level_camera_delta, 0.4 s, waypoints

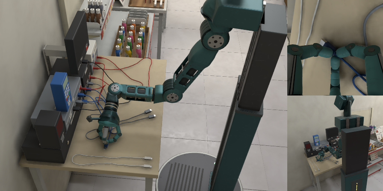R -153 1215 957, -10 87 -48, 16 49 85, 9, tips 0 -15 134, 10 6 136, -10 6 137. Base. Camera 1220, 1 69 72, 100 -1 0

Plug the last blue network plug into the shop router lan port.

R501508500501500499497t500516491i476486477m524486476 B500500500
